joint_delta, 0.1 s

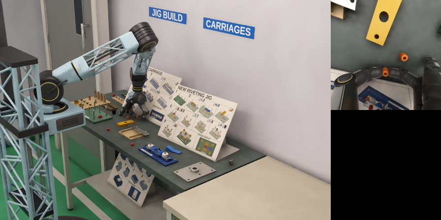R joints 26 63 53 108 -68 47 -39, 669 154 6, -1 5 -100, -23 97 5, 10, tips 0 -19 157, 30 108 170, 0 14 160, -30 107 170. Torso joints 528. Base. Camera -753 -1840 1011, 59 72 -36, 77 -64 0

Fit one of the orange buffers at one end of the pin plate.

R495494497501498505505490t500503498i500500500m500493496r500493504 B500500500
